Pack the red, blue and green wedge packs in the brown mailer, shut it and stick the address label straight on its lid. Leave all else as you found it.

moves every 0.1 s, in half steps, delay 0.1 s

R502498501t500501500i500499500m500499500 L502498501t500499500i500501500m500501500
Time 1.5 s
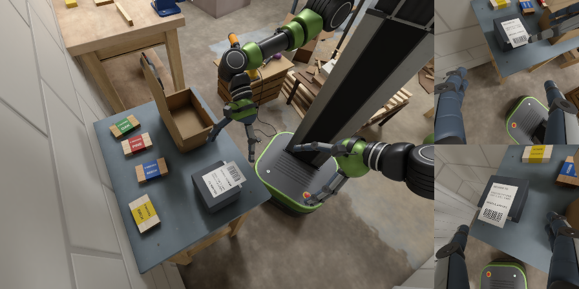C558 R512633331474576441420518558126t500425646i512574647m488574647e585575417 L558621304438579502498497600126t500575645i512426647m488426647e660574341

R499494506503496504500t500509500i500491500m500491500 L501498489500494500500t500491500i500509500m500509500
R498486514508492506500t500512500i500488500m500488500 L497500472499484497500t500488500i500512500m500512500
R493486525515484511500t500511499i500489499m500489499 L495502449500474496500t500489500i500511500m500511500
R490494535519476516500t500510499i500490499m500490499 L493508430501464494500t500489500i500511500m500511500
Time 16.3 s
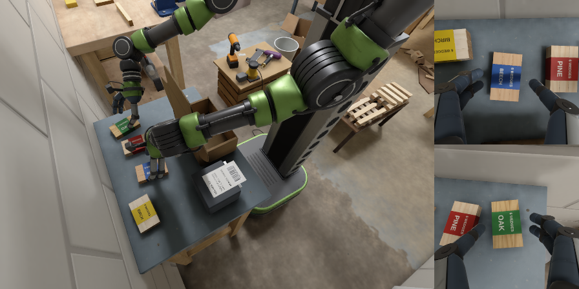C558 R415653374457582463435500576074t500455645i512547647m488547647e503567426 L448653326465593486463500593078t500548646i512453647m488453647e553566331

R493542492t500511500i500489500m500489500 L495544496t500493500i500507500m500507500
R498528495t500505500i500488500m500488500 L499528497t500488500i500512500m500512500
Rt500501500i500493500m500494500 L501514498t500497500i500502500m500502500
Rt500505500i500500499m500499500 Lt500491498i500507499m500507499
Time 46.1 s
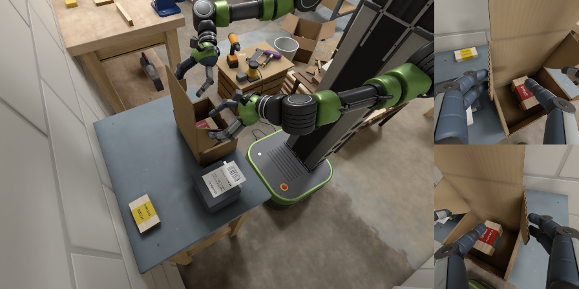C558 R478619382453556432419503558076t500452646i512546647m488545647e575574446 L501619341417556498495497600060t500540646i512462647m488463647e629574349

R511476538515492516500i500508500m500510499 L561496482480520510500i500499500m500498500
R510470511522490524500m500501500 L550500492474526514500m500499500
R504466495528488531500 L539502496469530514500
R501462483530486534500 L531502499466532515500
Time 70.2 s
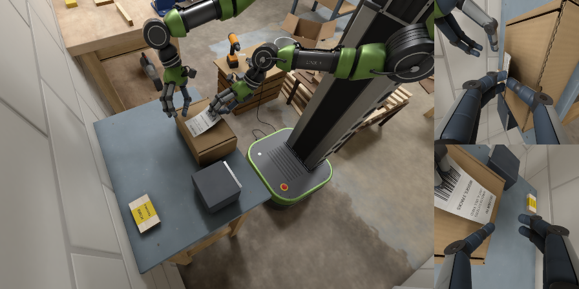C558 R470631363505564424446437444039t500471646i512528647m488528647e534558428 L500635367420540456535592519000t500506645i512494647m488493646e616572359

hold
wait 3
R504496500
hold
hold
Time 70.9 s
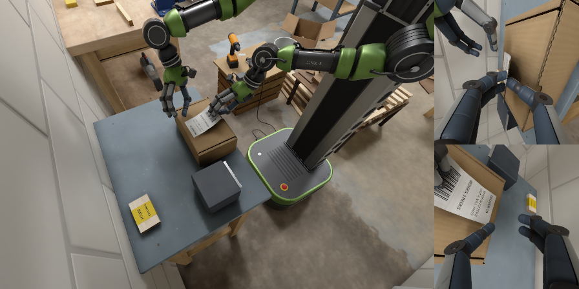C558 R470630363505564424446437444039t500471646i512528647m488528647e534558428 L500635367420540456535591519000t500506645i512494647m488493646e616572358

hold
R515500483
R526504468
R535512452
R536518451
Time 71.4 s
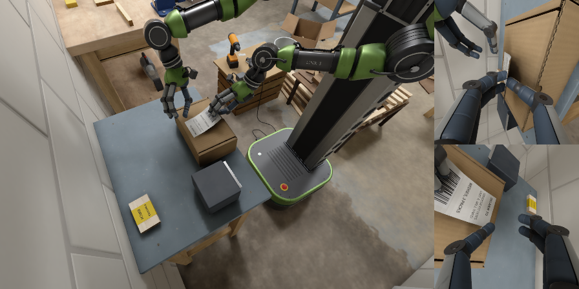C558 R471631361505564424446437444039t500471646i512528647m488528647e535558427 L500635367420540456536591519000t500506645i512494647m488493646e616572358

R531524457
R523526469
R514526484
R510522493
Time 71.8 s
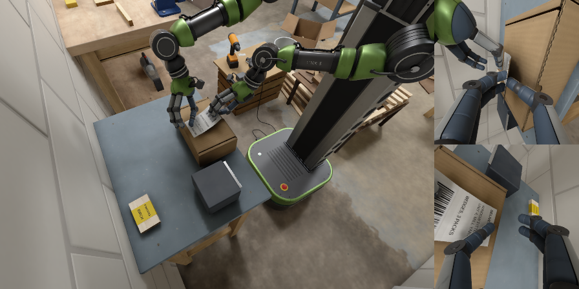C558 R476634354505564424446437444039t500471646i512528647m488528647e537558424 L500635367420540456535591519000t500506645i512494647m488493646e616572358

R514516504 L500500500
R522510510 L500502500
R527508513t500495501 L498504499
R533506515t500492502 L497506496t500489495i500509496m500507497
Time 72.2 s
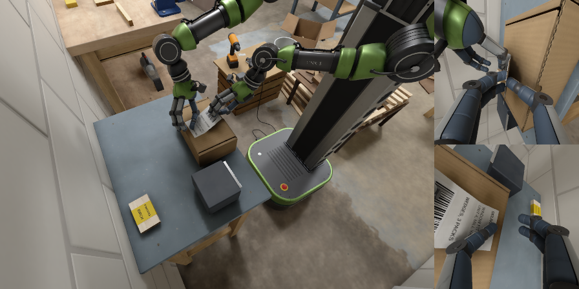C558 R478637354504564423447437444034t500477644i512528647m488528647e537558424 L500635367420540456535591520000t500506645i512494647m488494646e616572359

R532504517t500491502 L497506496t500496498i500504498m500502499
R532504517t500489502 L497506496t500501500i500499500m500499500
Rt500489502 Lt500502500i500498500m500498500
Rt500489502 Lt500504500i500497500m500497500
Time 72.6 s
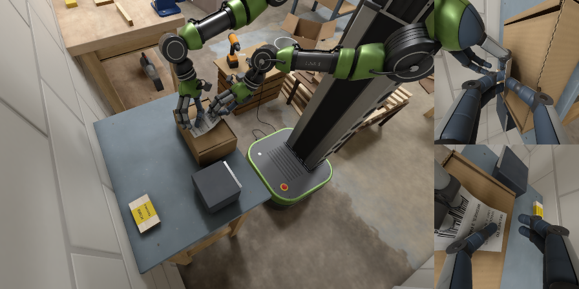C558 R482637356504564423446437444035t500476645i512528647m488528647e543562427 L500636367420540456535591520000t500507645i512493647m488493646e615572359

R509504504t500488502 Lt500505500i500496500m500496500
Lt500507500i500494499m500494500
Rt500487502 L509498504t500507501m500496501
Rt500486502 L518498508t500506501i500497500
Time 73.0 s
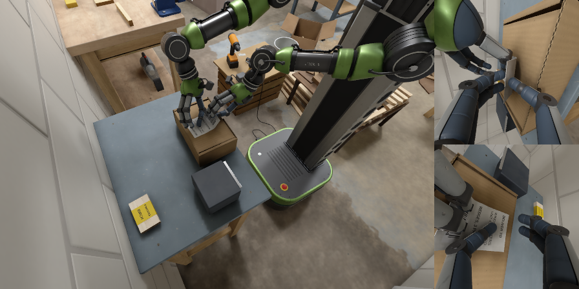C558 R483637357504564423446437444036t500475645i512528647m488528647e544563428 L499637367420540456535591519006t500512645i512489647m488489646e615572359

L527498513t500504501
Rt500485502 L534498516m500499500
L541498521
Rt500486502 L544500523t500497499
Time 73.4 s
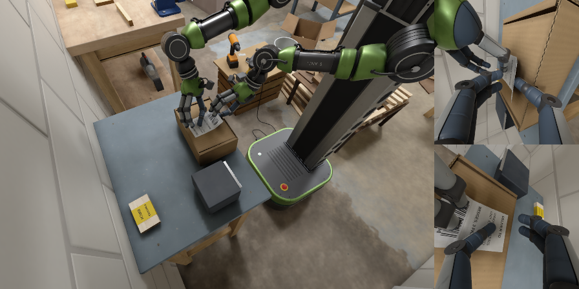C558 R483636357505564423446437444038t500472645i512528647m488528647e544563428 L502637368420540456535592519018t500521647i512486647m488486647e617573358

L537500520t500495498
L527500513t500493497
Lt500493497
Lt500492496
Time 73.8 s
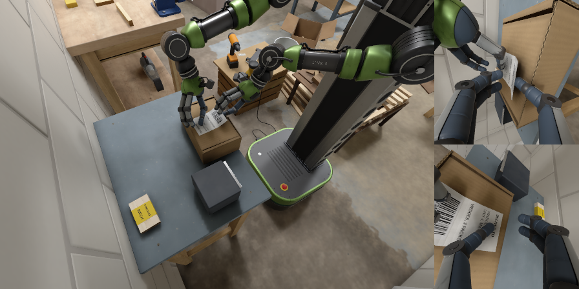C558 R484636357506564424446438443040t500470645i512528647m488528647e544563428 L506637370420540456535592519018t500521647i512486647m488485647e620573358

R501510498 Lt500491496
Lt500491496
L515496507t500491496
L521496507
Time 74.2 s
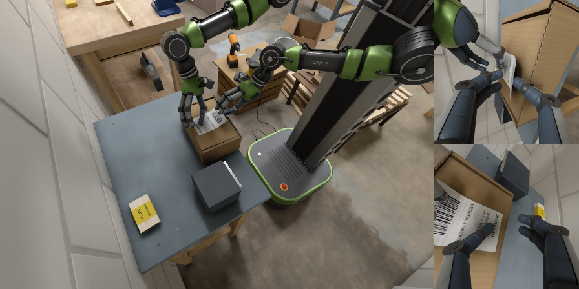C558 R484636357506565424446438443040t500470645i512528647m488528647e544563428 L507637370420540456535592519016t500518646i512486647m488485647e621573358

L533494509t500492496
L545492512t500492496
Rt500489502 L544490514t500492497
Lt500492497
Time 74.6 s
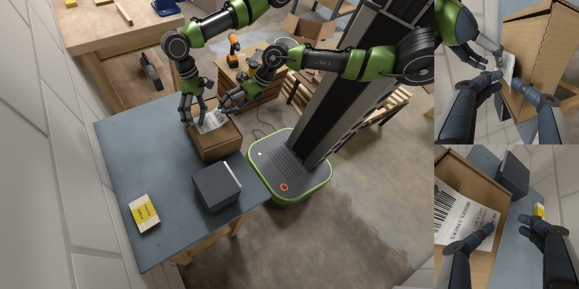C558 R484636357506565424446438443040t500470645i512528647m488528647e544563428 L510637371420540456535592519014t500517645i512486647m488485647e623574357

Lt500492497
Lt500502501
Rt500489503 L500500500t500505503
Lt500505502
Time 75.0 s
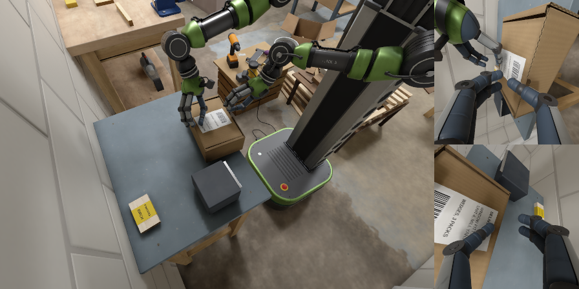C558 R484636357505564424446438444040t500471645i512528647m488528647e544563428 L514636373420540456535592519008t500510643i512486647m488485647e626574356

Lt500503501
R501512498499500502500
L499500497
L497502496
hold
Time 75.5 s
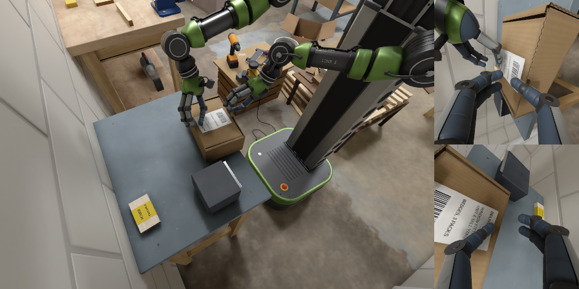C558 R484636358506564424446438443040t500471646i512528647m488528647e544563428 L514636373420540456535592519013t500515645i512486647m488485647e626574356

hold
Rt500488501
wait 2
R499500497 L522504510499500502500
R499488497 L544510520497500505500
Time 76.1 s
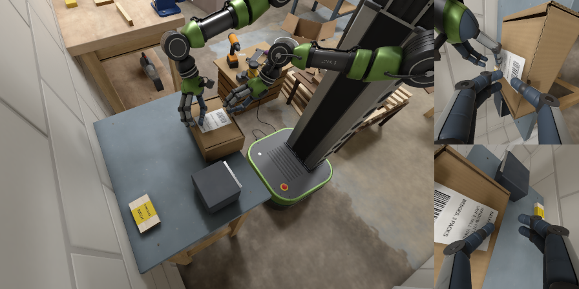C558 R484636357506564424446438443040t500471646i512528647m488528647e544563428 L513636372420540456535591519013t500515645i512486647m488485647e626574356

R495482496 L557528529497500507500
R494480495t500492501 L554546527496500509500
R490484493 L539568520495500511500
R486488491t500501500 L523584513495502511500
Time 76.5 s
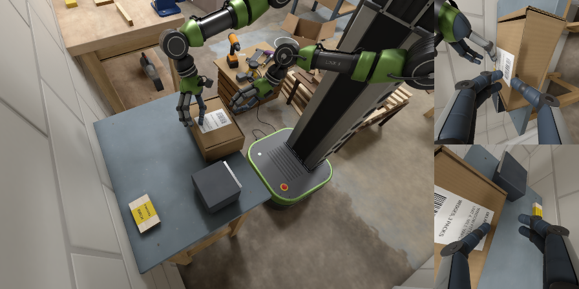C558 R483634357505564424446438444049t500462647i512528647m488528647e544563428 L520640376419537455532593518013t500515645i512486647m488485647e629575355

R485492491t500508499 L505584504496502509500
R485496489t500509499 L493572497
R484498488t500507499 L478548490498500504500
R485498489t500504499 L470528484
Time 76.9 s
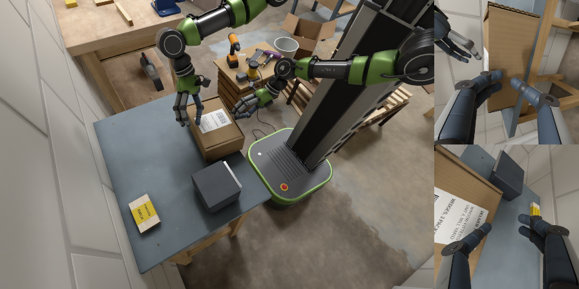C558 R480633355505564423446437444044t500467646i512528647m488528647e542562426 L522652377417531454527595515013t500515645i512486647m488485647e625574358

R485500489 L463512480
R488500488 L460504477
R488500488 L460500477
R488500488 L462498478
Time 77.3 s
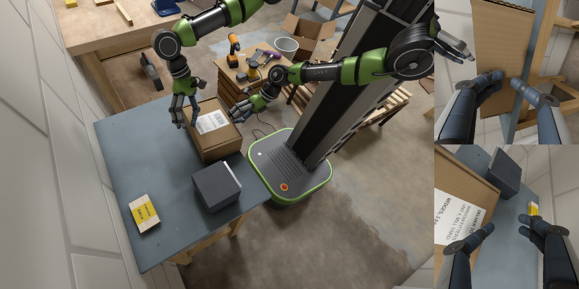C558 R477633353505564423446437444040t500471645i512528647m488528647e538559424 L516656375416530454526595515012t500515645i512487646m488485647e619573361

R491500491 L473498483i500498501
Li500497501
hold
Li500496501
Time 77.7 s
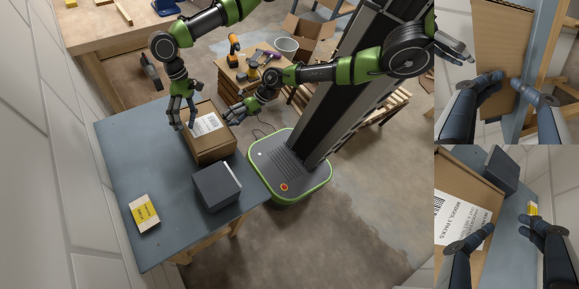C558 R476633352505564423446437444040t500471645i512528647m488528647e535557423 L511656372417531454527595515012t500515645i512487646m488485647e616572362

hold
hold
hold
hold
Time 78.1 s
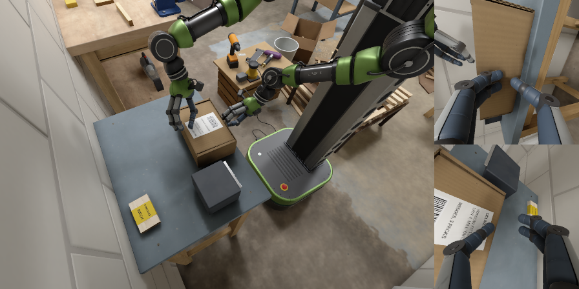C558 R476633352505564423446437444040t500471645i512528647m488528647e536557423 L511656372417531454527595515013t500515645i512485646m488485647e615572362

R501500498 L502498501
hold
hold
Li500498501
hold
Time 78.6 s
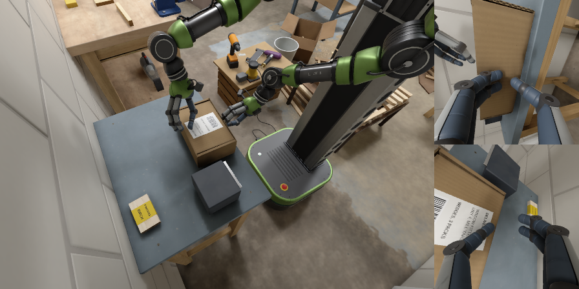C558 R475633351505564423446437444040t500471645i512528647m488528647e535557422 L511656372417531454527595515013t500515645i512485647m488485647e615572362

hold
R505504503500506500500
R509508504500510500500
R509516504500510500500 Li500499500
R509520504
R524518511
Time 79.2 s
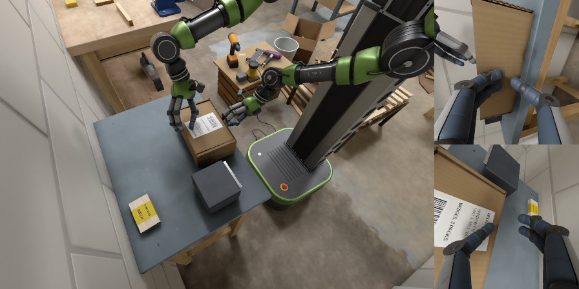C558 R476635352502564423444437446040t500471645i512528647m488528647e537558423 L511656372417531454527595515013t500515645i512485647m488485647e616572362

R542512519500502500500 Li500501500
R558506527
R569504532t500496501 Li500501500
R573504532 Li500501500
